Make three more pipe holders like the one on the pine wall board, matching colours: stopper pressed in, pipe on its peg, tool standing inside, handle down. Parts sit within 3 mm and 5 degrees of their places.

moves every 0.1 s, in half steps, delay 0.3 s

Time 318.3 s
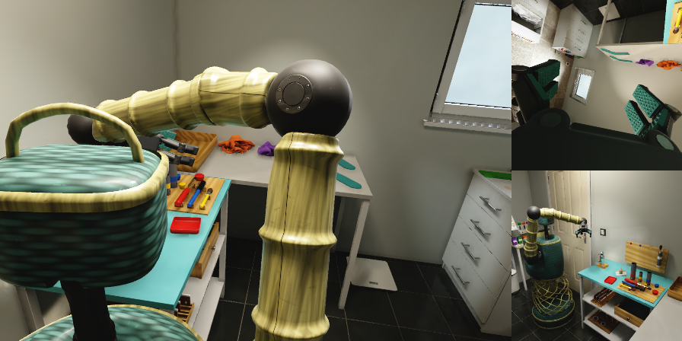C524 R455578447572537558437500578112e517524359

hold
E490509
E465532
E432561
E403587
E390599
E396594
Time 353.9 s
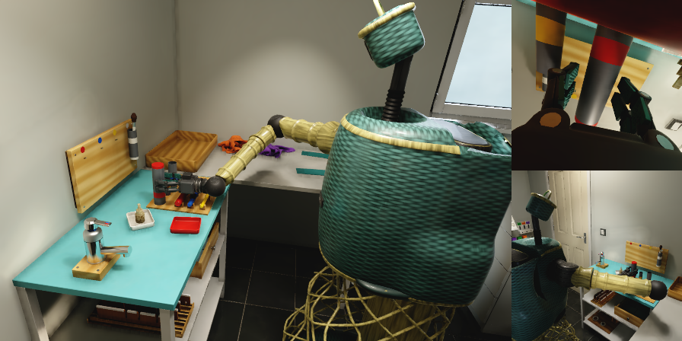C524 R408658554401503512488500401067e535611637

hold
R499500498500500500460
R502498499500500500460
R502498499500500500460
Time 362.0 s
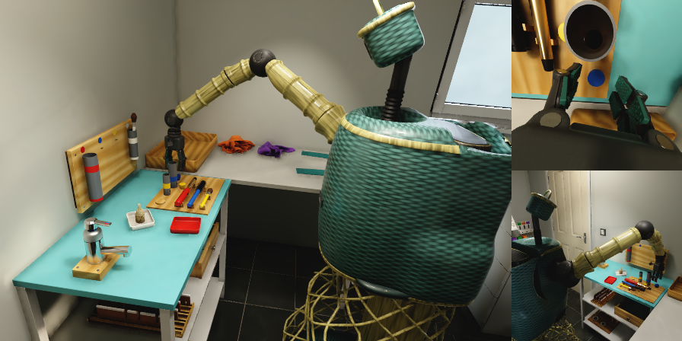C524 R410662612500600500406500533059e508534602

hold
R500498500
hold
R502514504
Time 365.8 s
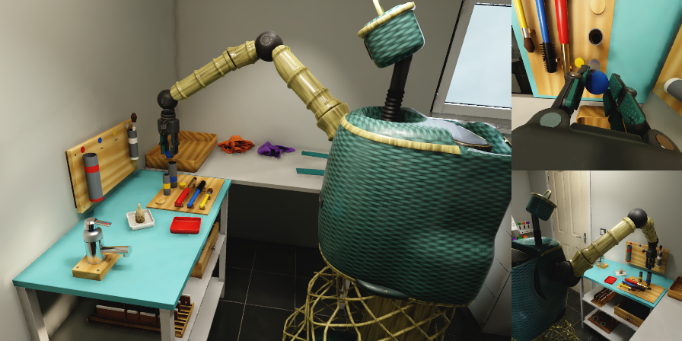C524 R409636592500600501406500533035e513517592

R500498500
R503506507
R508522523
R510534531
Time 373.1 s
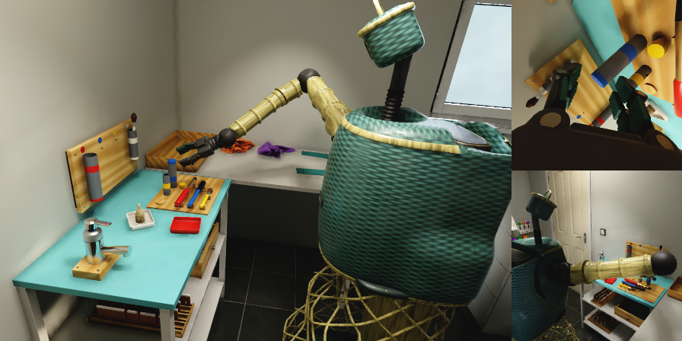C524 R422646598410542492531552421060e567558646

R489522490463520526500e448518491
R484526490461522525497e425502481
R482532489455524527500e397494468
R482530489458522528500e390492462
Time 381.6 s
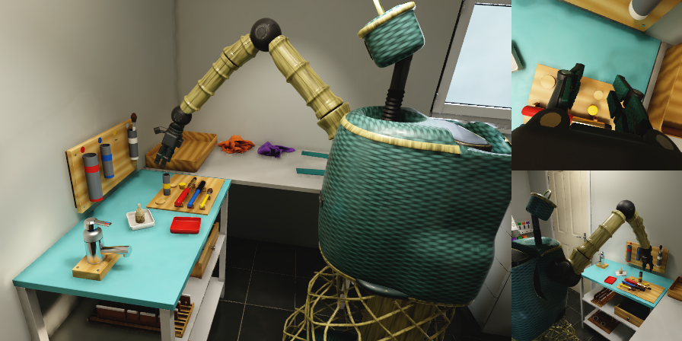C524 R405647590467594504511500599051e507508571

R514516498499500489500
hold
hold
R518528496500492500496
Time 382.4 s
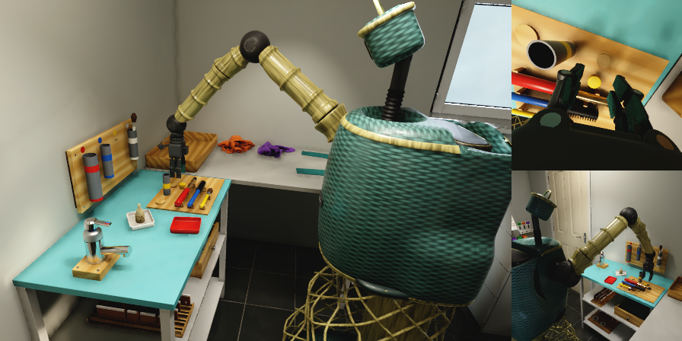C524 R419663593500600500509500600048e499518572

hold
hold
hold
R499500498500500500460
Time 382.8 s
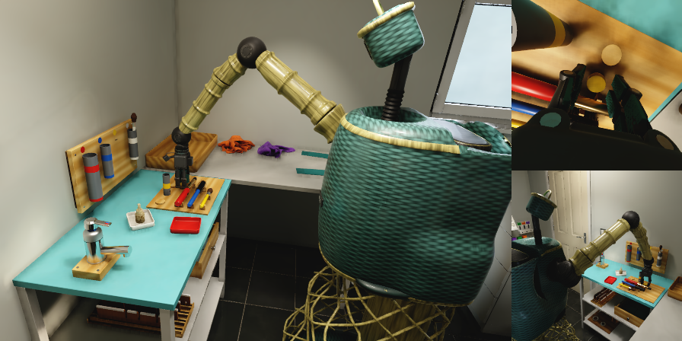C524 R423675592500600500504500600047e496523574

R499500498500500500460
R500498500500500500460
R500498500500500500472
R499492498500496500500
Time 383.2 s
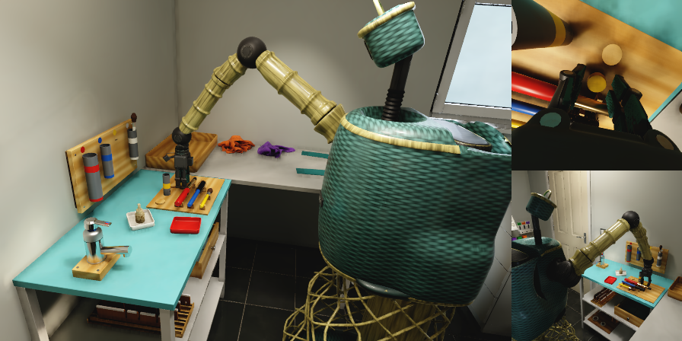C524 R423675592500600500504500600045e496523574

R498456495500484500500
R493412490500468500500
R487382482500442500500
R475378470500422500500
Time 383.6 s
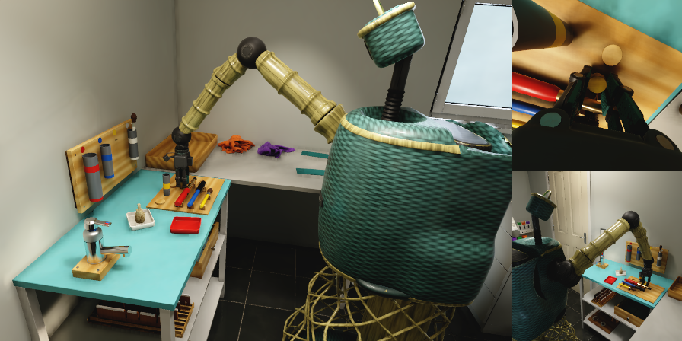C524 R423675592500600500503500600028e497523575

R447400452500418500500
R425428433500422500500
R430460420500430500500
R452480419500444500500
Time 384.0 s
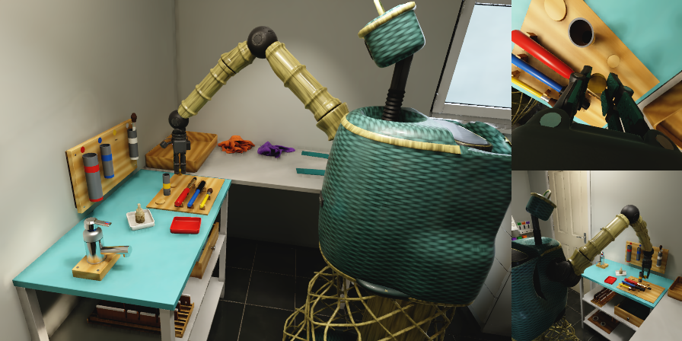C524 R420653588500600500464500593028e507512577

R479494448501468502500
R494498481
R499500498498498501500
R501500502
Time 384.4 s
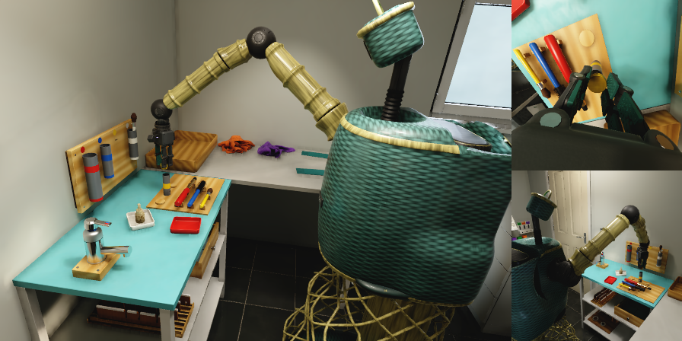C524 R407642573501600500423501564028e504514576

hold
R503502501
R510516513
R516532526
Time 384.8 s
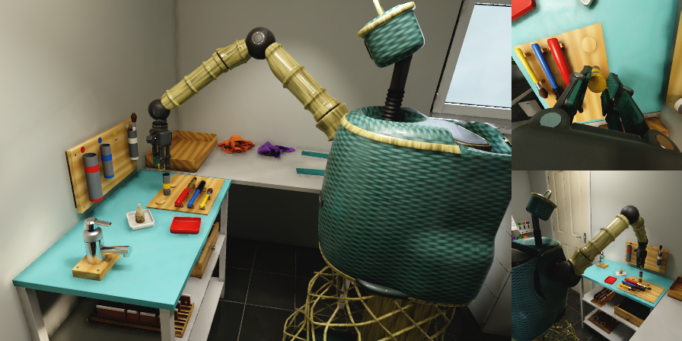C524 R406642571500600500420500559028e504514575

R513534525
R509526516
R504518505
R503514501
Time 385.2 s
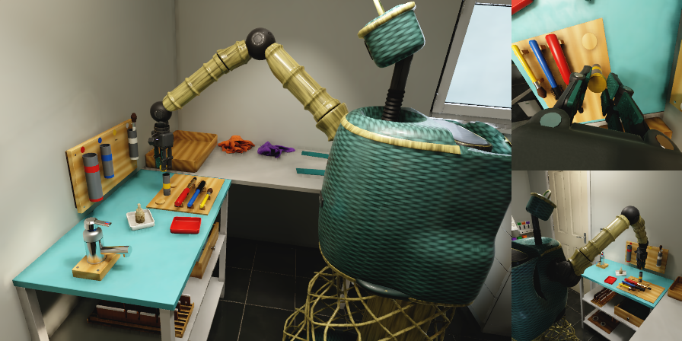C524 R408646574500600500420500559028e504515577

R500514500
R500516500
hold
hold
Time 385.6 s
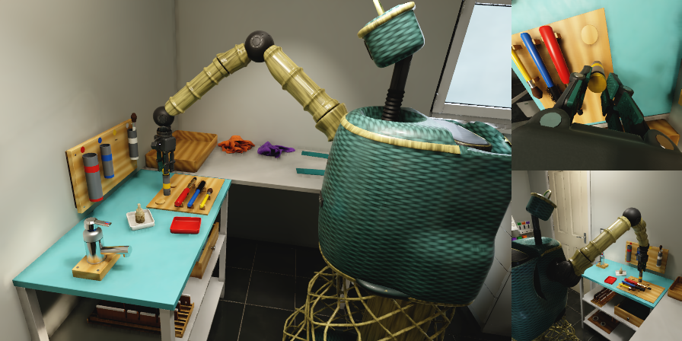C524 R409650576500600500420500559028e503518579

hold
hold
R500510500
R500520500
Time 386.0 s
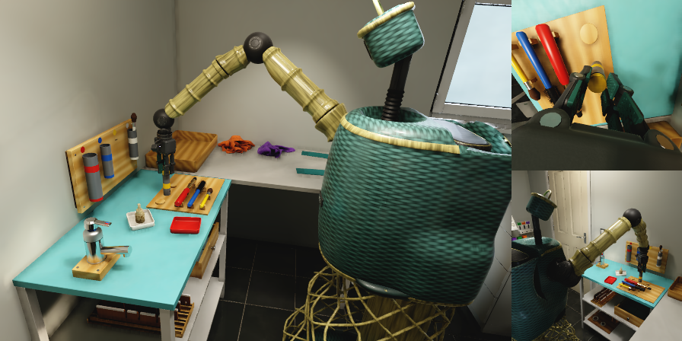C524 R409653576500600500420500559028e502519579

R500526500
R500532500
R502534499
R503530501
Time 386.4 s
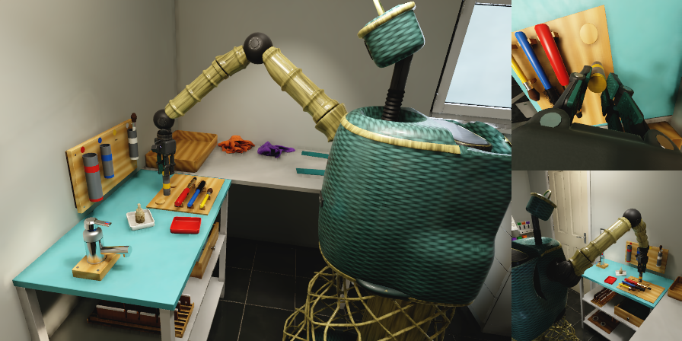C524 R409653576500600500420500559028e502519579

R503512501
R503494501501508497500
R502490499501544497500
R501490497499582498500
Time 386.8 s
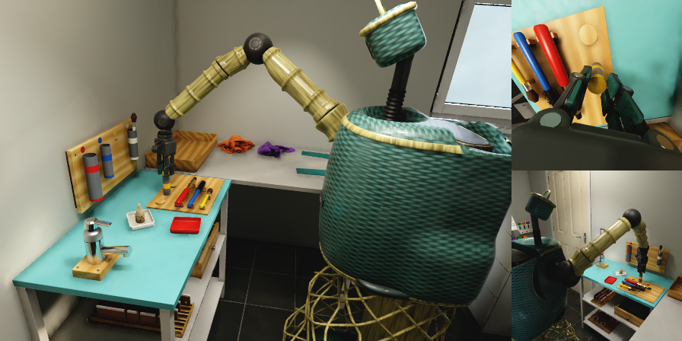C524 R409654576499600500420499559027e502520579

R500492496500602500500e485480443
R499496498500606500500e483482438
R500498500499606498500
R500498500499606498500
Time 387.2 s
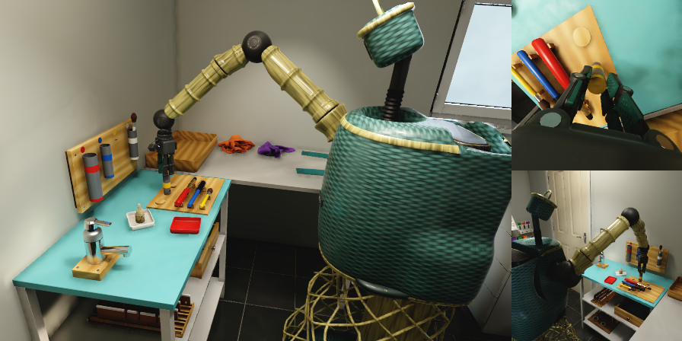C524 R409653576500600500442500581027e500517573

R499498498502606499500
R501498497502606499500
R501500497500606500500
R500500500500606500500
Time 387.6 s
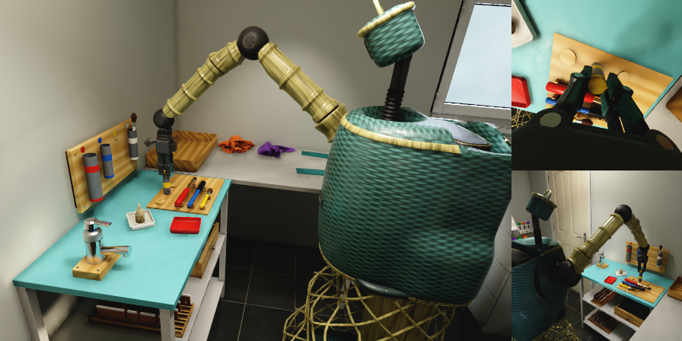C524 R409652576500600499517501599027e497514559

R500502500499606498500
R499502498499606498500
R499502498500606500500
R502502499500604500500
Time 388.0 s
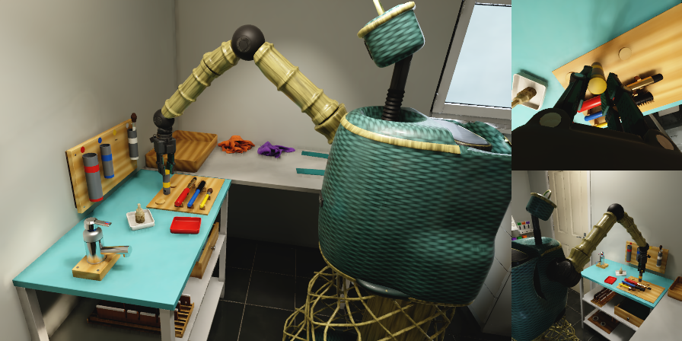C524 R409652576500600500582500557027e492514543

R502502499500602500500
R500502500499594498500
R500502500499560498500
R500502500502522499500
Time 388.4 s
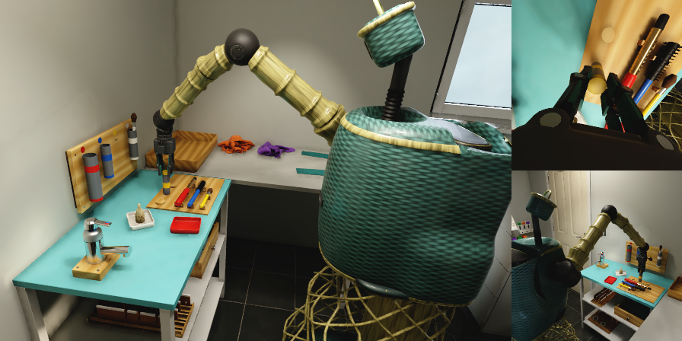C524 R409653576500600500598500482027e488517529

hold
hold
hold
hold
